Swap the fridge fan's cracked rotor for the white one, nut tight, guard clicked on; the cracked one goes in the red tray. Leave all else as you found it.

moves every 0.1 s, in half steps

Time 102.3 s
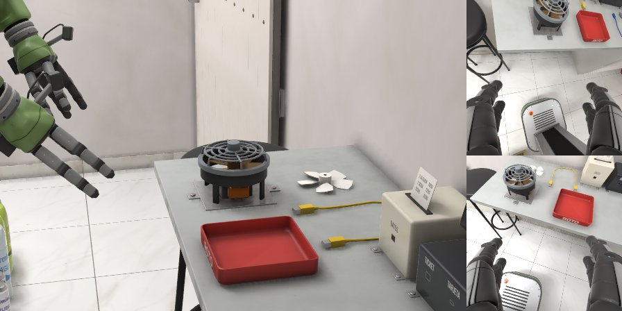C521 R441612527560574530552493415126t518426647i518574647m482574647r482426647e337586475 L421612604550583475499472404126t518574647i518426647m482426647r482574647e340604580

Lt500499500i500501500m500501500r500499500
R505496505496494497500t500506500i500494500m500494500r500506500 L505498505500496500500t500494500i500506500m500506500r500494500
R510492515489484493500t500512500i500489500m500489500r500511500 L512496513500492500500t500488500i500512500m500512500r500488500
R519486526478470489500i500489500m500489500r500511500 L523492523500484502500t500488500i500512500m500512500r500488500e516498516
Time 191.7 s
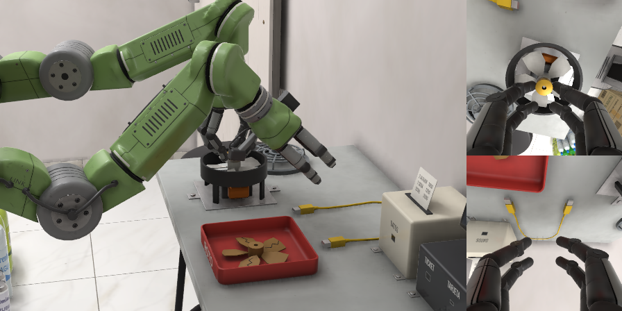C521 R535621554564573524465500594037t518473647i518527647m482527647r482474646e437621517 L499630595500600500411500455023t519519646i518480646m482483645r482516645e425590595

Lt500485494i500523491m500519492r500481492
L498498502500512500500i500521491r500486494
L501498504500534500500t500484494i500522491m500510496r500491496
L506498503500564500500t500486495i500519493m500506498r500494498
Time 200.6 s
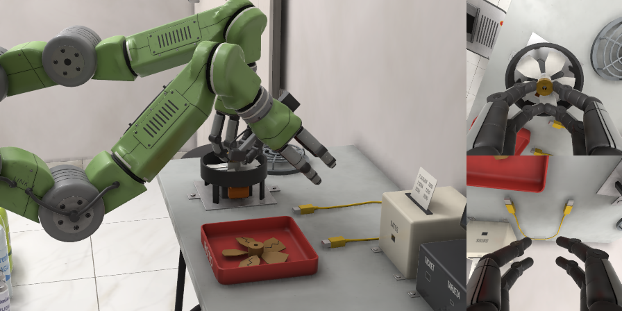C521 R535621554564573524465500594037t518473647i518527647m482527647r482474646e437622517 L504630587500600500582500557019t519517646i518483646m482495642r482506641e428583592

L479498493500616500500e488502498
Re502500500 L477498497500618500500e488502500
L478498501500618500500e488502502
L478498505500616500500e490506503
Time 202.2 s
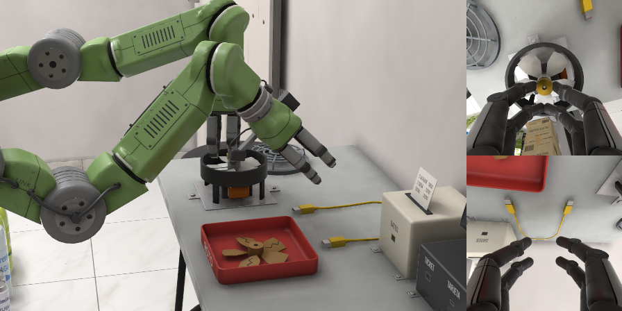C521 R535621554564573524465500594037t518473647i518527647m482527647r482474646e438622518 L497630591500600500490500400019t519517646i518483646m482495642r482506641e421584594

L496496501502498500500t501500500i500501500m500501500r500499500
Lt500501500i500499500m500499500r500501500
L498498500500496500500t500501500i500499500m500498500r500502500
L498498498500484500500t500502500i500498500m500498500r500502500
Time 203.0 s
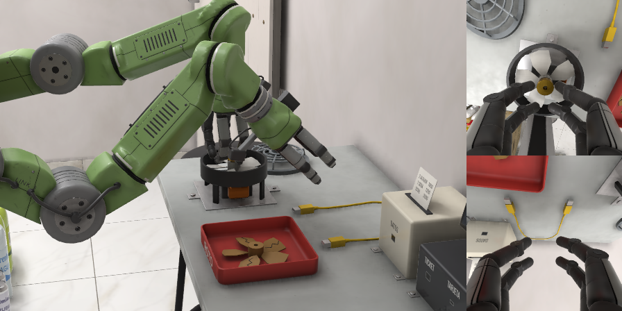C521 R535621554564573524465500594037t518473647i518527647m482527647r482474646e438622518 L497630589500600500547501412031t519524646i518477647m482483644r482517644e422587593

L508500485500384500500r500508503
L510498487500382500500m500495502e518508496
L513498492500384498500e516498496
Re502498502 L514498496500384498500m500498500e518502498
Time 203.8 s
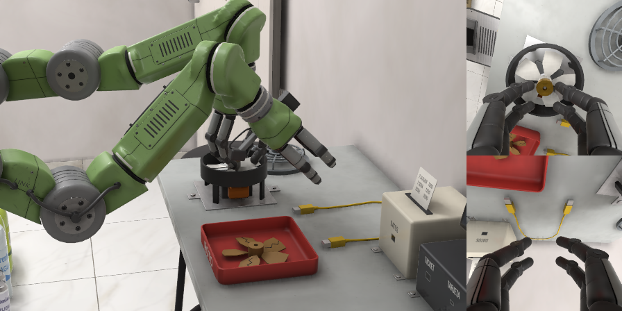C521 R535621554564573524465500594037t518473647i518527647m482527647r482474646e438622518 L503630587499600500584501554031t518524647i518477647m482477647r482523646e429589592

L510498515500384498500
L506498515500384500500e511504509
L502498516500382500500e507498509
L498498518500384500500e501498510
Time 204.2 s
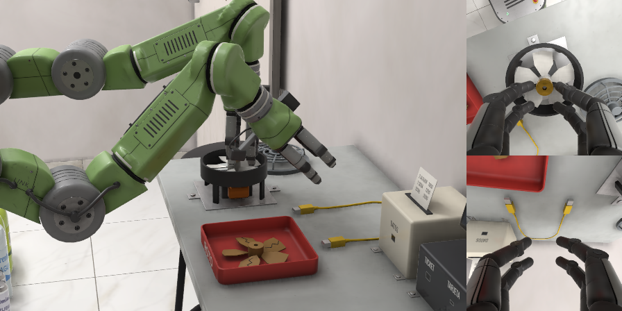C521 R535621554564573524465500594037t518473647i518527647m482527647r482474646e437622517 L506630590500600500512500599031t518524647i518477647m482476647r482523646e431589593

L494498519500384500500e499502510
L490498517500382500500e497504508
L488500514500384500500e495504507
Re500500500 L485498512500384500500e489498506
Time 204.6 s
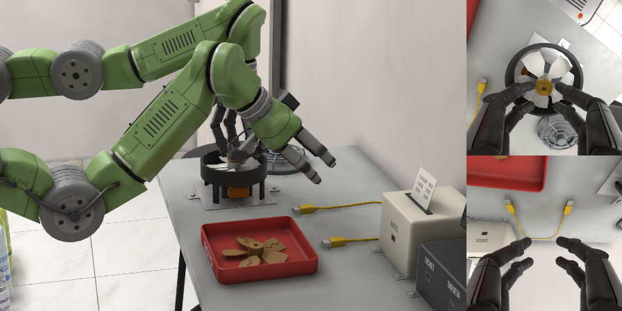C521 R535621554564573524465500594037t518473647i518527647m482527647r482474646e437622517 L504630594500600500424500565031t518524647i518477647m482476647r482523646e430590595

L483498510500384500500e489500506
Re502500502 L481500507500384500500e486500504
Re502502502 L480498503500382500500e484496502
L482498498500396500500e490502499
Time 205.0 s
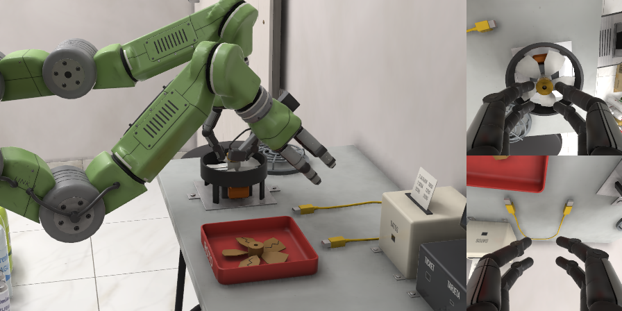C521 R535621554564573524465500594037t518473647i518527647m482527647r482474646e437622517 L500630596500600500401500483031t518524647i518477647m482476647r482523646e426590596

L486498498500422500500e494508499
L490498497500452500500
L494498499500480500500
hold
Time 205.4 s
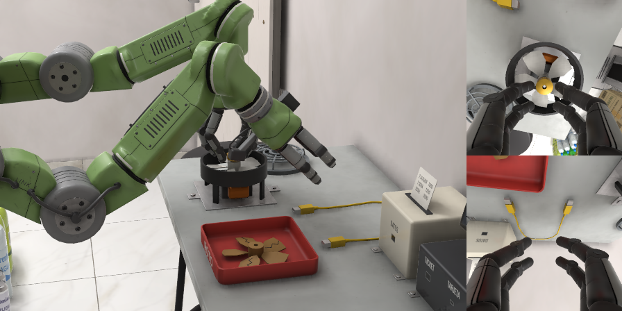C521 R535621554564573524465500594037t518473647i518527647m482527647r482474646e438622518 L499630595500600500411500454031t518524647i518477647m482476647r482523646e425591595

L498500500500500500500
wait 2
Lt500494500i500506500m500505500r500495500
Lt500488500i500511500m500511500r500489500
Lt500495498i500507498m500507498r500494498
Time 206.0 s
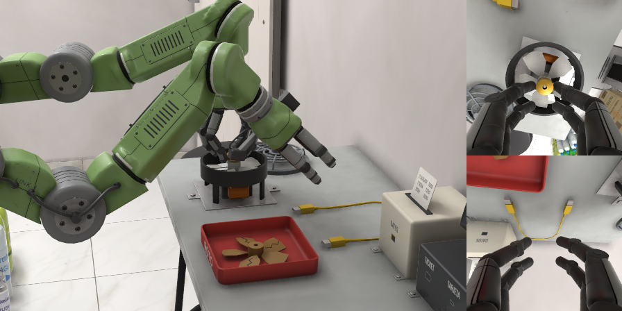C521 R535621554564573524465500594037t518473647i518527647m482527647r482474646e438622518 L499630595500600500411500454023t518519647i518481647m482480647r482520647e425591595

Lt500486494i500521492m500521492r500480492
Lt500475486i500535479m500532481r500468481
Lt500468482i500543471m500537475r500463475
L498496500500512500500m500528481r500472481
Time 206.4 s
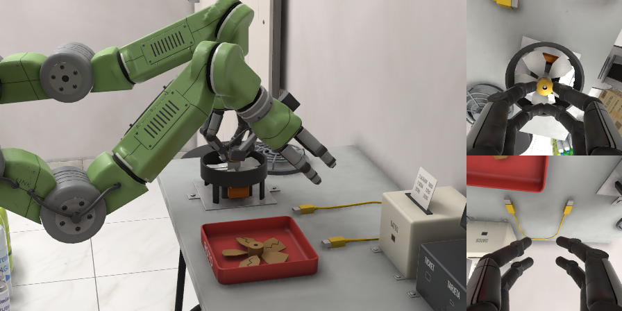C521 R535621554564573524465500594037t518473647i518527647m482527647r482474646e438622518 L499631595500600500411500454018t518517646i518484646m482495641r482505641e425591595

L502496502500536500500t500468482i500543472m500529481r500471481
L506496501500562500500
L510496501500588500500
L514496498500602500500
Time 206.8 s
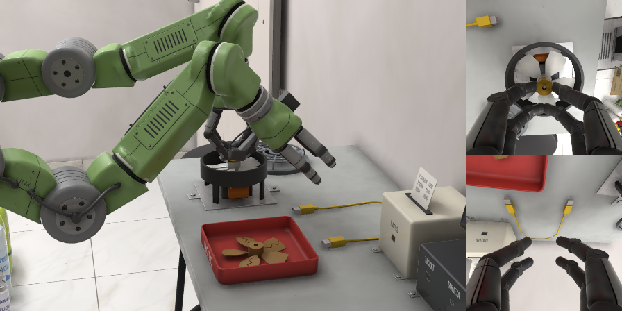C521 R535621554564573524465500594037t518473647i518527647m482527647r482474646e438622518 L501631596500600500401500487017t518516646i518483646m482495641r482505641e426588596

L514496496500606500500
Re502500500 L511496493500608498500e510468499
L511496489498608498500e512474496
L506496487498608500500e514488496
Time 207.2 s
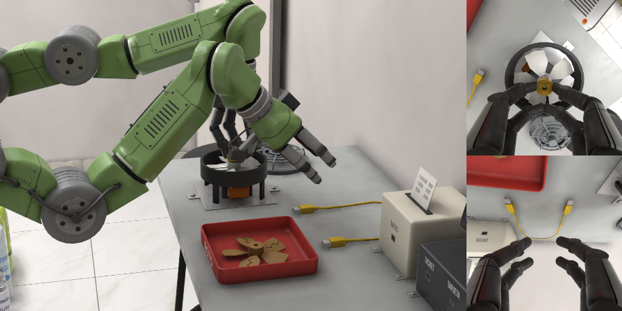C521 R535621554564573524465500594037t518473647i518527647m482527647r482474646e438622518 L504631594500600500429500570017t518517646i518484646m482495641r482505641e428583595

L504496485500608500500e511496494
L502496484500608500500e507496493
L498496484500608500500e505498493
L494496485500606500500e503500494
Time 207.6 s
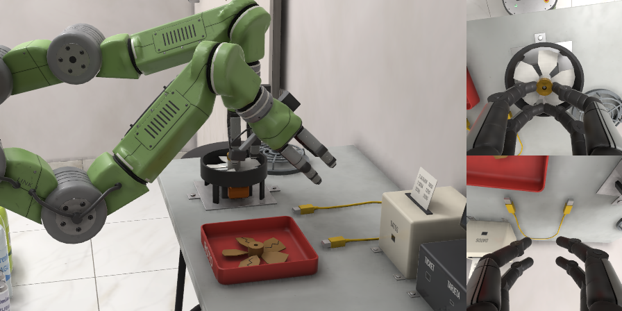C521 R535621554564573524465500594037t518473647i518527647m482527647r482474646e438623518 L506631591500600500502500600017t518516646i518483646m482495641r482505641e430582593

L492496485500606500500e499500494
L488496485500608500500e497502494
L484496488500608500500e495504495
Re502500500 L483496490500608500500e492498497
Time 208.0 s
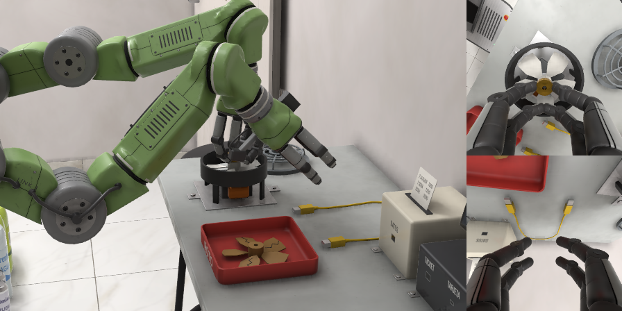C521 R535621554564573524465500594037t518473647i518527647m482527647r482474646e438623518 L504631588500600500574500568017t518516646i518483646m482495641r482505641e428583592

L481496492500608500500e492500497
L481496496500600500500e492502499
L484496500500588500500e494504501
L484496502500576500500
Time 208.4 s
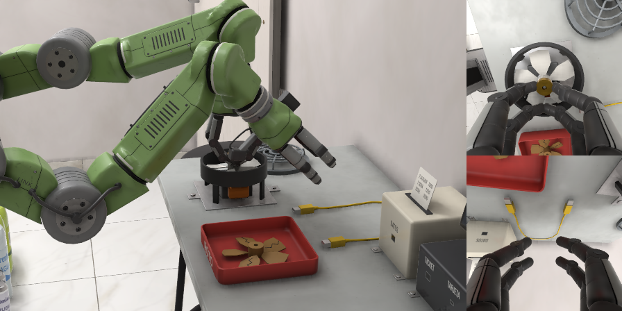C521 R535621554564573524465500594037t518473647i518527647m482527647r482474646e438623518 L501631586500600500600500499017t518516646i518483646m482495641r482505641e425584592

L486496504500564500500
L488496504500556500500e494498503
L490496503500548500500e498502502
L491496505502542500500e500500502
